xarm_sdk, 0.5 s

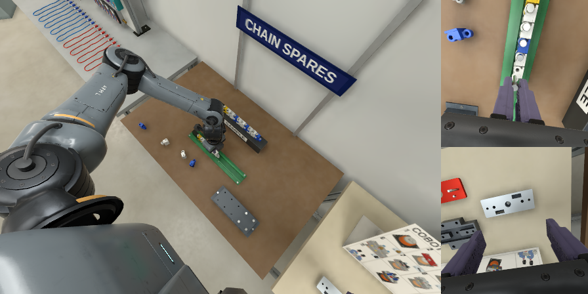R 340 -486 186, 0 0 -100, 0 100 0, 94. L 387 284 108, -1 0 -100, 100 2 -1, 11. Base. Head 47 69. Camera 198 41 920, 25 27 -93, 73 -68 0
right.set_servo_cartesian([340.1, -485.6, 186.4, 179.9, 0.1, 180.0])
right.set_gripper_position(850)
left.set_servo_cartesian([387.2, 283.6, 107.8, -179.7, 0.2, 91.0])
left.set_gripper_position(96)
base.move(0.0, 0.0, 0.0)
head.move(46.9, 68.7)

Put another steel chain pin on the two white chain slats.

right.set_servo_cartesian([339.9, -486.0, 186.4, 180.0, 0.0, 180.0])
left.set_servo_cartesian([390.7, 291.0, 104.3, -179.6, 0.2, 91.0])
left.set_gripper_position(4)
